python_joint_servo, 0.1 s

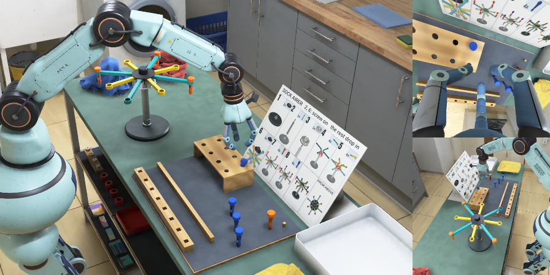R joints 25 40 76 0 52 79, 571 -270 196, 11 -8 -99, -23 -97 6, 36, tips 0 -26 147, 23 13 147, -23 13 146. Torso joints 315. Base. Camera -159 -1459 1158, 38 73 -56, 89 -46 0
arm.servo_j([0.429, 0.699, 1.322, 0.001, 0.914, 1.371])
arm.gripper.move(0.036)
arm.move_thumb(0.000, -0.026, 0.147)
arm.move_index(0.023, 0.013, 0.147)
arm.move_middle(-0.023, 0.013, 0.146)
torso.move(0.315)
base.move(0.000, 0.000, 0.000)

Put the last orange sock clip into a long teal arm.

arm.servo_j([0.512, 0.773, 1.240, 0.018, 0.896, 1.314])
arm.move_thumb(0.000, -0.027, 0.147)
